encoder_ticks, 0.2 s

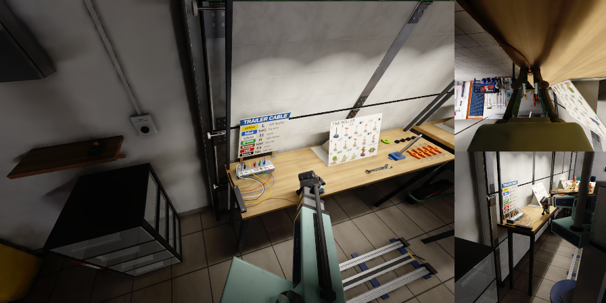R joints 2 78 38 42 -41 -57 -108, 663 -146 20, 38 -56 -73, 84 55 1, 11. Torso joints 614. Base. Camera 31 199 806, 66 25 -71, 35 -93 0
2070,2930,38,42,1580,1403,818,11,614,0,0,2048

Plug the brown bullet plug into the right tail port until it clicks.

2079,2954,30,34,1631,1429,821,0,614,0,0,2048
